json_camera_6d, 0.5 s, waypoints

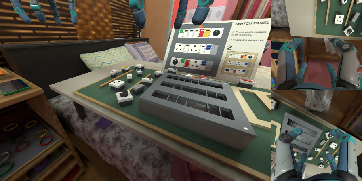R 45 -119 162, 0 87 49, -66 -37 65, 92, tips 0 -55 123, 51 0 123, 0 51 123, -51 0 123. L -227 -192 259, -1 87 50, 95 -15 27, 92, tips 0 55 124, 51 0 123, 0 -51 123, -51 0 123. Camera 203, 0 -87 -50
{"right": {"position": [0.045, -0.119, 0.162], "rotation": [-0.749, 0.330, -0.575, -0.663, -0.369, 0.652], "gripper": 0.092, "thumb": [0.000, -0.055, 0.123], "index": [0.051, 0.000, 0.123], "middle": [0.000, 0.051, 0.123], "ring": [-0.051, 0.000, 0.123]}, "left": {"position": [-0.227, -0.192, 0.259], "rotation": [-0.306, -0.476, 0.825, 0.952, -0.146, 0.270], "gripper": 0.092, "thumb": [0.000, 0.055, 0.124], "index": [0.051, 0.000, 0.123], "middle": [0.000, -0.051, 0.123], "ring": [-0.051, 0.000, 0.123]}}

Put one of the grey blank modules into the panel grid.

{"right": {"position": [0.015, -0.067, 0.303], "rotation": [-0.994, 0.055, -0.090, -0.106, -0.499, 0.860], "gripper": 0.057, "thumb": [0.000, -0.040, 0.123], "index": [0.028, 0.000, 0.123], "middle": [0.000, 0.028, 0.123], "ring": [-0.028, 0.000, 0.123]}, "left": {"position": [-0.177, -0.116, 0.357], "rotation": [-0.794, -0.313, 0.521, 0.607, -0.389, 0.693], "gripper": 0.065, "thumb": [0.000, 0.041, 0.124], "index": [0.036, 0.000, 0.124], "middle": [0.000, -0.036, 0.124], "ring": [-0.036, 0.000, 0.124]}}
